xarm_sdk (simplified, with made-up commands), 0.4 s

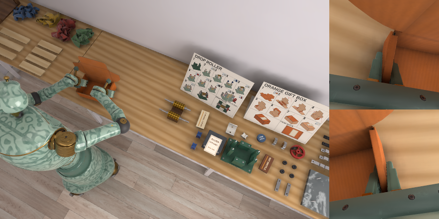R 519 -103 39, 51 7 -86, 19 -98 3, 11. L 497 118 26, 46 9 -88, 18 -98 0, 9. Base. Camera 37 -837 1527, 34 21 -92, 50 -87 -2
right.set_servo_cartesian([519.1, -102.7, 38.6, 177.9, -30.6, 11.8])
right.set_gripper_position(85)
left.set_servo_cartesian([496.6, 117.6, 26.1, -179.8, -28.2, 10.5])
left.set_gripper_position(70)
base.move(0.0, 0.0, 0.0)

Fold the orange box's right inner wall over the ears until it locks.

right.set_servo_cartesian([520.4, -104.7, 21.5, 175.1, -30.1, 12.5])
right.set_gripper_position(69)
left.set_servo_cartesian([496.2, 117.1, 20.4, -180.1, -30.1, 9.6])
left.set_gripper_position(0)
